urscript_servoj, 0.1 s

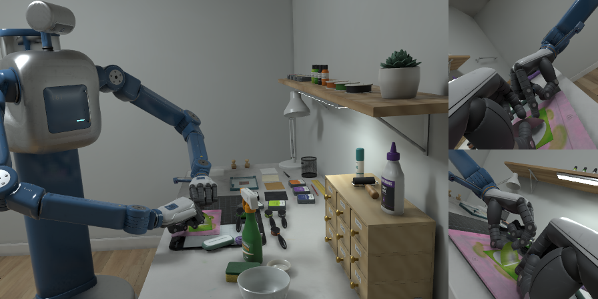R joints 47 17 -76 68 -43 36 95, 672 201 780, -9 62 -78, 16 78 60, 0, tips 30 63 114, 24 71 178, 8 62 105, -14 57 94, -32 55 85. L joints 7 59 -41 106 -24 4 72, 646 250 795, 45 -39 -81, -62 52 -59, 1, tips 24 -49 155, 26 -79 157, 9 -61 105, -14 -57 94, -30 -56 85. Torso joints 436. Camera 1808 -703 1367, -71 68 -20, 70 71 -6
servoj([0.8266, 0.2902, -1.3333, 1.1851, -0.7583, 0.6245, 1.6634]) # right
rq_move(255) # right
set_thumb([0.030, 0.063, 0.114]) # right
set_index([0.024, 0.071, 0.178]) # right
set_middle([0.008, 0.062, 0.105]) # right
set_ring([-0.014, 0.057, 0.094]) # right
set_little([-0.032, 0.055, 0.085]) # right
servoj([0.1196, 1.0234, -0.7155, 1.8500, -0.4171, 0.0700, 1.2556]) # left
rq_move(254) # left
set_thumb([0.024, -0.049, 0.155]) # left
set_index([0.026, -0.079, 0.157]) # left
set_middle([0.009, -0.061, 0.105]) # left
set_ring([-0.014, -0.057, 0.094]) # left
set_little([-0.030, -0.056, 0.085]) # left
set_torso([0.436])

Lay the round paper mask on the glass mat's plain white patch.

servoj([0.8251, 0.2883, -1.3353, 1.1809, -0.7598, 0.6250, 1.6622]) # right
set_index([0.023, 0.074, 0.178]) # right
servoj([0.1148, 1.0218, -0.7110, 1.8485, -0.4173, 0.0722, 1.2533]) # left
rq_move(255) # left
set_thumb([0.024, -0.053, 0.155]) # left
set_index([0.027, -0.074, 0.157]) # left
set_middle([0.009, -0.062, 0.106]) # left
set_ring([-0.015, -0.057, 0.094]) # left
